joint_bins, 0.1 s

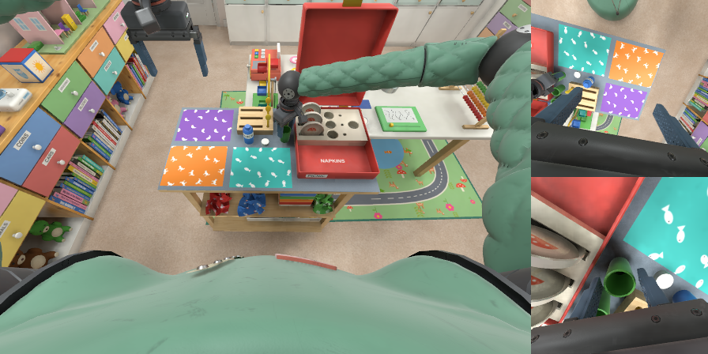R joints 86 35 -110 106 79 -69 30, 706 -82 817, 0 0 -100, -70 71 0, 55. L joints 92 55 -78 130 -80 100 -105, 579 203 1162, 0 0 -100, 0 100 0, 110. Torso joints 711. Base. Head 0 60. Camera 130 1 1452, 49 0 -87, 0 -100 0

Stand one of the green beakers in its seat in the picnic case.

128 128 128 128 128 128 128 127 128 128 128 128 128 128 128 255 128 128 128 128 128 128
